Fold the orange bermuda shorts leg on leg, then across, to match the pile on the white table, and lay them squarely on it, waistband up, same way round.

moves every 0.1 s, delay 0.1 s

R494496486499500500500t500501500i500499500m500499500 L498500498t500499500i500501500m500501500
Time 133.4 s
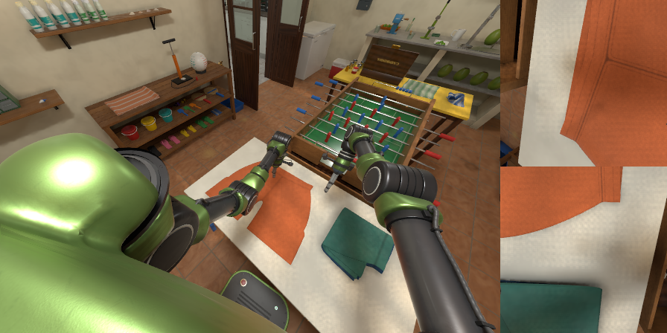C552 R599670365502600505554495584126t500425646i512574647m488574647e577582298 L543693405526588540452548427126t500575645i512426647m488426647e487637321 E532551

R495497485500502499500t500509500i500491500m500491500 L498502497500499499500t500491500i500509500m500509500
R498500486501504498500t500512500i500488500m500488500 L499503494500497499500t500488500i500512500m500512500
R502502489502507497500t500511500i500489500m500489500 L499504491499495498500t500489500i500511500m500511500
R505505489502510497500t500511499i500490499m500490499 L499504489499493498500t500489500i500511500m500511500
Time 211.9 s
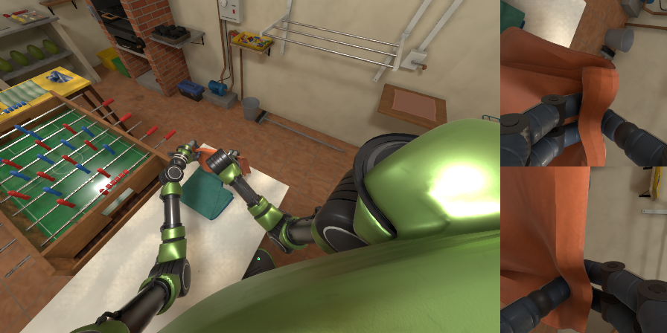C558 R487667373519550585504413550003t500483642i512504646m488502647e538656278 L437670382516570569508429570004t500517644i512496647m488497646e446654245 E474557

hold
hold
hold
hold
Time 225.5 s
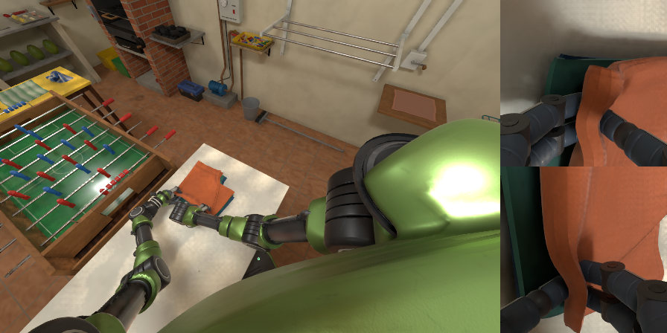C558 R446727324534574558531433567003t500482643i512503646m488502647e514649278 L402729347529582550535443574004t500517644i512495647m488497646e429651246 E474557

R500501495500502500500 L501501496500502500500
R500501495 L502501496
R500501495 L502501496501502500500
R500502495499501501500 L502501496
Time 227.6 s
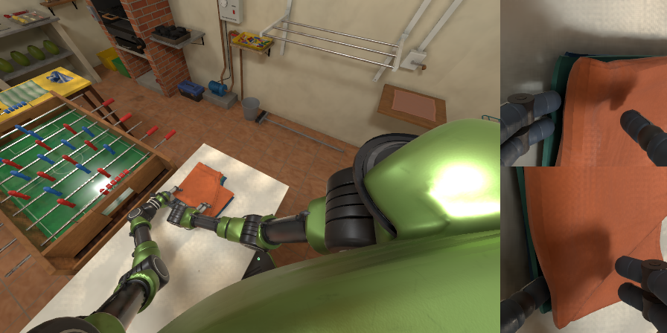C557 R444728322535574557533433567051t500467644i512535646m488536647e512649278 L401730346531581550536441572055t500539645i512469646m488465646e428651246 E474557

R502500498t500488501 L501496498i500501501m500505501
R502499498t500488501 L501496497i500508501m500508501
R502500497t500488501 L501496497i500508501m500506501
R501500497t500489501
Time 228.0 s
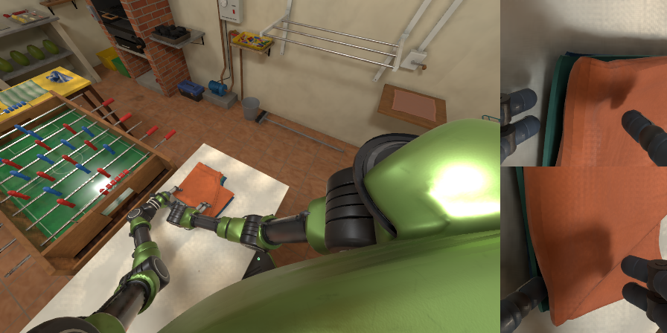C558 R444727321535574557533433567056t500464645i512537647m488537647e513649277 L401729345531581550536441572062t500538645i512458646m488460646e429651245 E474557

R500498497t500502500 L500497497
R499498496t500507500 L500498496
R500498495 L499498494i500501500
R499498494t500504500 L499498493
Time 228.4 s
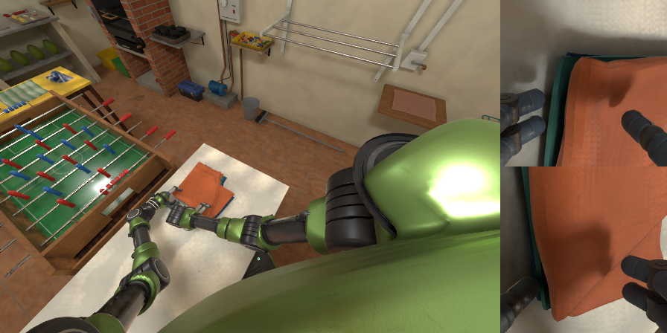C558 R444727320535574557533433567062t500458646i512537647m488537647e513649277 L401728344531581550536441572059t500538645i512462646m488463647e429651245 E474557

R499498493 L499497492
R498498492499500501500 L498497491
R498498490 L497497490
R498498488498500501500 L496498489
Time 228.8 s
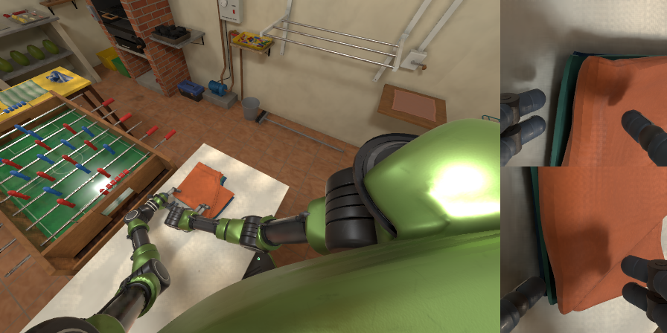C557 R443726319535574557533433567059t500461646i512537647m488537647e512649276 L400728342531581550536441572059t500538645i512463646m488463647e430652243 E474557

R498498486498500501500 L496497487
R497498485498500501500 L495497486
R497497484498500501500 L494497485
R497497484498500501500 L494498485
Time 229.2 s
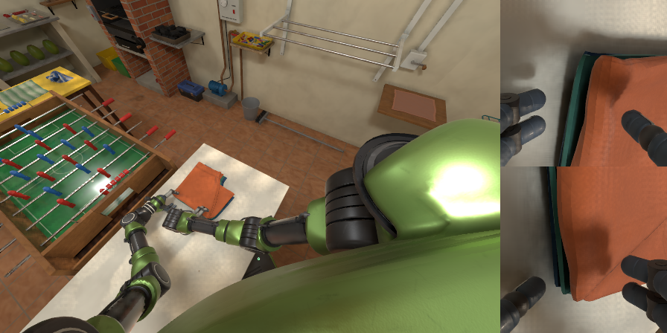C558 R441726315534576555534435568059t500461646i512537647m488537647e512649275 L397727339531581550536441572059t500538645i512463646m488463647e430653241 E474557

R497497484498500501500 L494497485
R497497485 L494496486
R497496486498500501500 L495496486
R497496486498500502500 L495495487
